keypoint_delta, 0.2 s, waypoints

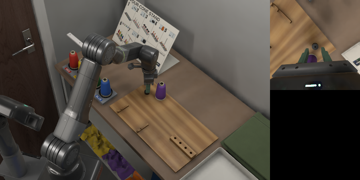R 80 1405 1224, 0 100 1, -4 -1 100, 43. Base. Camera 1469, 1 76 65, 100 -1 0

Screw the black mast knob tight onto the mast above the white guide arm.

R500510500500500500500500500 B500500500
